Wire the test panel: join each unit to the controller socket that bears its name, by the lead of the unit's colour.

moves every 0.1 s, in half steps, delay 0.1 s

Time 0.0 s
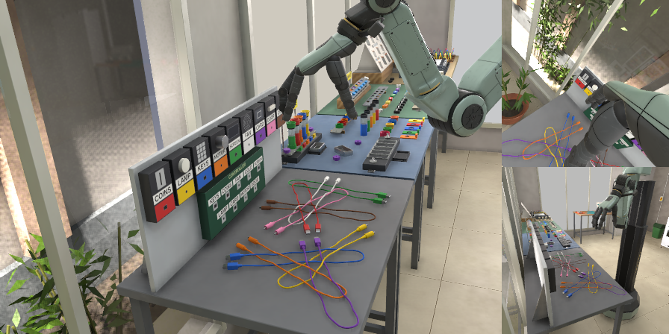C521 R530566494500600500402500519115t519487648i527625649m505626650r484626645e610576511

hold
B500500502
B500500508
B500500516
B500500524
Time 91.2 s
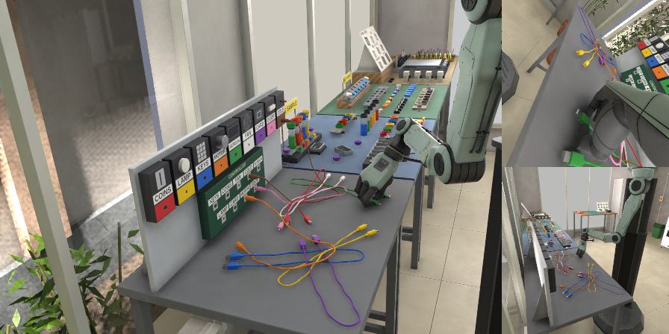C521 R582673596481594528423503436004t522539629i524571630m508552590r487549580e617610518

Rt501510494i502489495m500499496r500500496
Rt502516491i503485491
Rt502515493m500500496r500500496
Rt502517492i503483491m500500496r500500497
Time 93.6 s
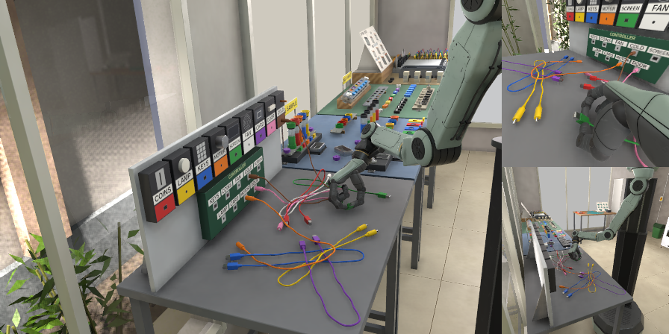C521 R561672582503587451400500495001t521541628i532569630m508554575r486552568e608604534

R500508500t504509496i497489494r500501499
Rt503507497i501492495
hold
Rt502510496i502491495r500499500
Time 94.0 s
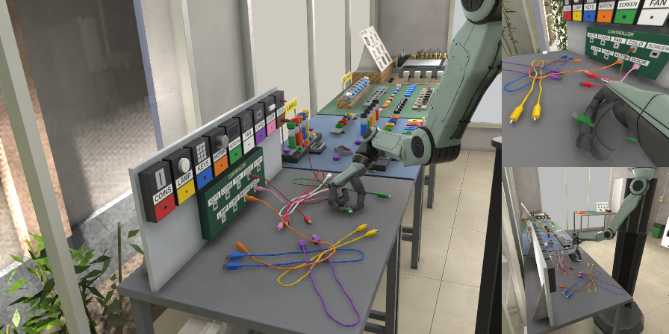C521 R561673582502587451400500495003t523540629i524570631m508554575r486552567e608604535

Ri502490495
Rt501504498i501495498r500500501
Rt500499500i499500500r500501500
Ri500501500
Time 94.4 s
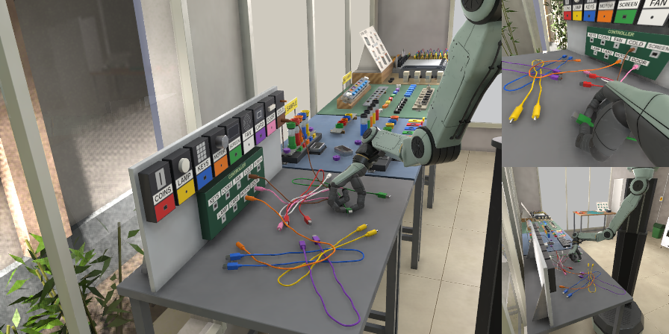C521 R561674582502588452400500495003t523540628i525570630m508554575r486552567e608604534

Rt500499500i500501500
Rt500499500i500501500
Rt500498500i499502500
Rt500494501i499507500m500499502r500499502
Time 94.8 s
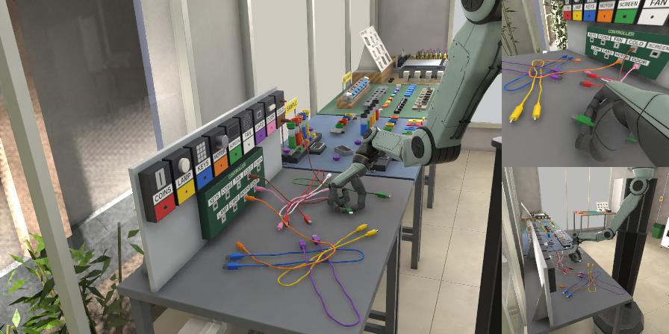C521 R561674582502587452400500495006t523538629i524571631m508554575r486553567e608604534

Rt500495500m500499507r500497506
Rt500498500r500497508
Rt500501500m500500507r500497508
Rm500500507r500499506
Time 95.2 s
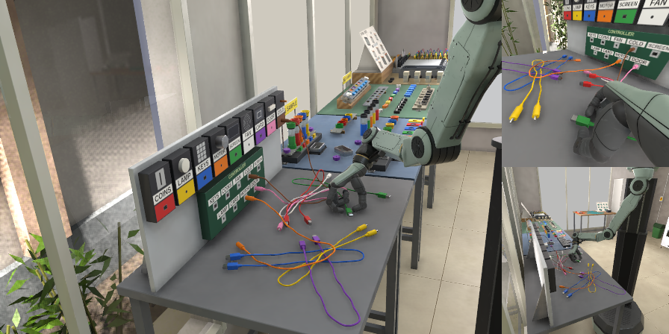C521 R561674582502587452400500495014t522532629i523578631m508553581r486550573e608604534

Rt500501500m500500506
Rm500500503r500500502
Rm500500502
R500502503r500500501
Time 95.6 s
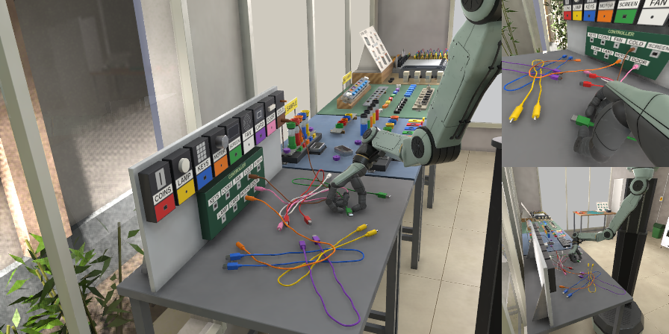C521 R561674582502587452400500495013t522534629i523578631m508553589r486548579e608604534

hold
R500502503
R500502503
Rt499500500
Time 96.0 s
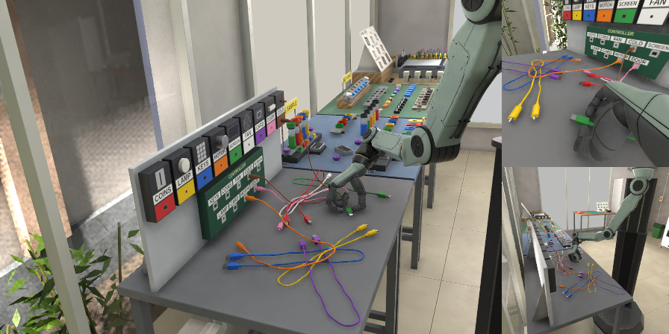C521 R561674582502587452400500495012t523534629i523578631m508553589r486549580e608603535

hold
Ri500499500
R500502497t499504500i500496500
R501502494t499505500i500495500
R501502494i501495500
R499502496i501495500
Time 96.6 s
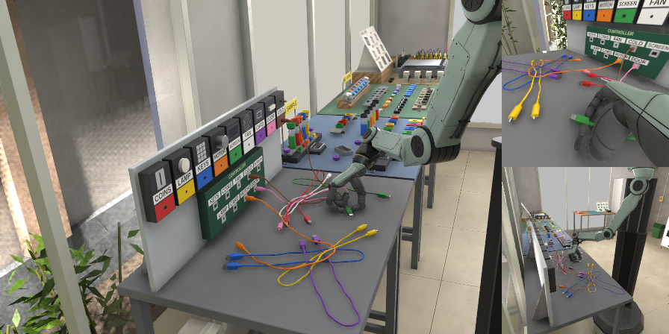C521 R561674582502588452400500495007t522538628i524574631m508553589r486549580e608604535

Ri501495500
Rt500498500i500499499
Rt501506497i501492496m500500498r500500498
Rt501513494i502486492m500500496r500500496
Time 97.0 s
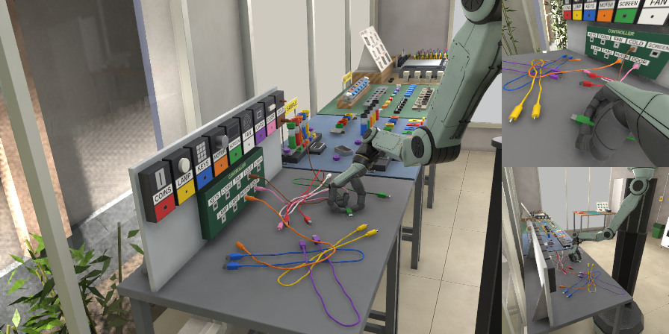C521 R561674582502588452400500495004t522538628i524571630m508553589r486549580e608604535

Rt502514494i503486493
Rt501510496i502490495m500500496r500500496
Rt500507498i501492497m500500496r500500497
Rm500500496r500500497
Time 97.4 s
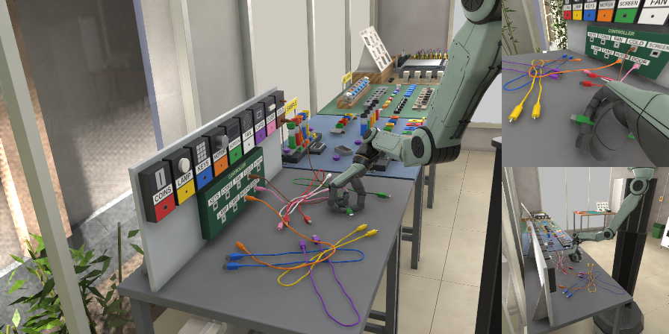C521 R561674582502587452400500495002t523540628i526569630m508553585r486549575e608604535

Rt501508497i501491496m500500496r500501497
Rt501510496i502489494m500500496r500501497
Rt502512495i503488493m500500497r500501497
Rt502515493i503485491m500501497r500501497
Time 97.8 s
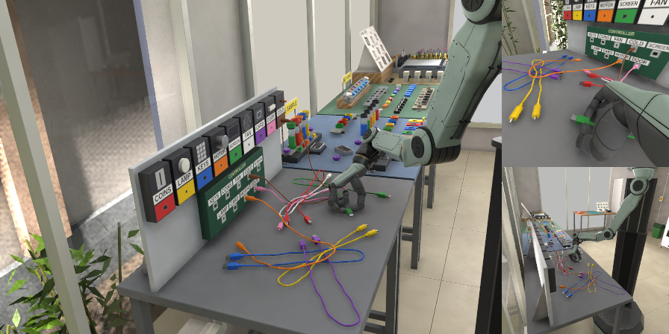C521 R561674582502587452400500495003t522539628i524569631m508553579r486549571e608604535

R500496500t502517492i503484490
R500490500i503483490m500501498r500501498
R500478500t502514493i503485491r500502499
R500466500500502500500t501510496i502489494m500501498r500502499
